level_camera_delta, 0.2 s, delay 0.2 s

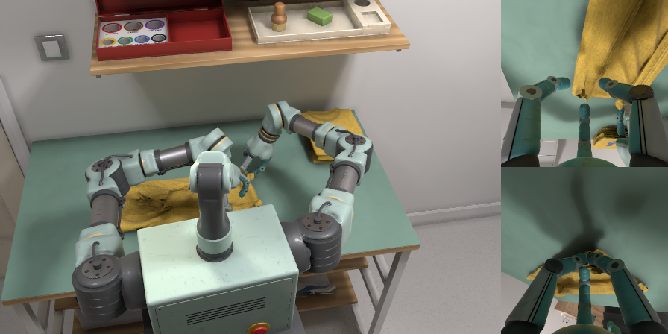R -1 1173 1174, -40 91 -7, 40 11 -91, 2, tips 0 -3 146, 4 6 147, -13 8 143. L -47 1117 1006, 15 98 13, -80 5 59, 50, tips 0 33 146, 29 -16 146, -28 -16 146. Base. Camera 1993, 1 70 71, 100 -1 0

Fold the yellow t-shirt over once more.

R493500499500500500523t500524483i469478471m523487484 L500500500500500500501t500500500i500500500m500500500 B499494500
